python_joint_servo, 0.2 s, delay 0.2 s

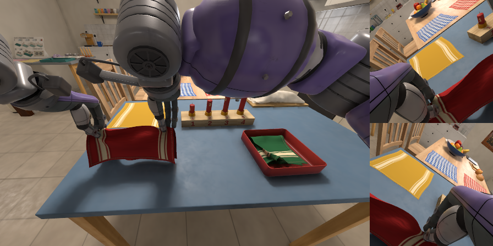R joints 144 18 -81 111 -110 100 -89, 512 39 137, 1 0 -100, 100 -2 1, 0, tips 14 39 125, 20 51 126, 4 49 125, -12 47 122. L joints 144 67 -83 127 75 -84 60, 509 215 120, -1 0 -100, -100 2 1, 0, tips 17 -43 122, 21 -58 125, 5 -57 124, -13 -53 122. Torso joints 199. Base. Camera 235 -4 335, 82 -4 -57, -5 -100 0
right.servo_j([2.518, 0.312, -1.414, 1.940, -1.920, 1.738, -1.557])
right.gripper.move(0.000)
right.move_thumb(0.014, 0.039, 0.125)
right.move_index(0.020, 0.051, 0.126)
right.move_middle(0.004, 0.049, 0.125)
right.move_ring(-0.012, 0.047, 0.122)
left.servo_j([2.510, 1.168, -1.443, 2.225, 1.314, -1.467, 1.043])
left.gripper.move(0.000)
left.move_thumb(0.017, -0.043, 0.122)
left.move_index(0.021, -0.058, 0.125)
left.move_middle(0.005, -0.057, 0.124)
left.move_ring(-0.013, -0.053, 0.122)
torso.move(0.199)
base.move(0.000, 0.000, 0.000)

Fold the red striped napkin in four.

right.servo_j([2.511, 0.501, -1.381, 2.083, -1.870, 1.744, -1.605])
right.move_thumb(0.018, 0.062, 0.115)
right.move_index(0.019, 0.036, 0.120)
right.move_middle(0.004, 0.045, 0.123)
left.servo_j([2.555, 0.995, -1.476, 2.261, 1.317, -1.530, 1.246])
left.move_thumb(0.017, -0.055, 0.117)
left.move_index(0.020, -0.047, 0.121)
left.move_middle(0.004, -0.054, 0.123)
